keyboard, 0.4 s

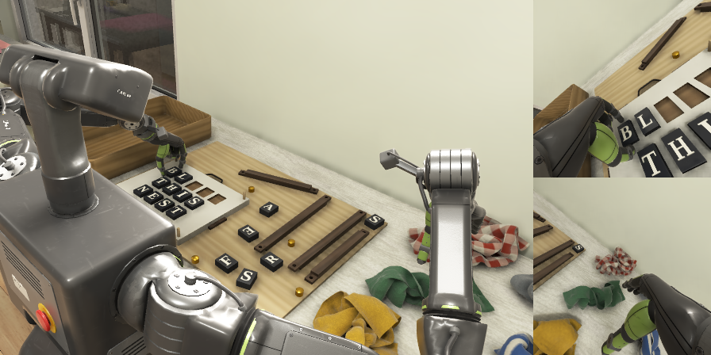R 332 505 629, 0 100 0, 66 0 75, 96, tips 15 -12 123, 21 106 124, 4 106 125, -13 107 122, -28 104 102. L -241 678 1139, 2 100 -1, -66 0 -75, 30, tips 14 -16 124, 15 -77 125, 7 -45 62, -10 -42 56, -22 -42 51. Base. Camera 724, 3 52 85, 100 -5 0

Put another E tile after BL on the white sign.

L> d28 r23 s30 e11 z4 thumb 1 3 0 index 0 -4 0 middle 0 2 9 ring 0 2 6 little 0 2 5
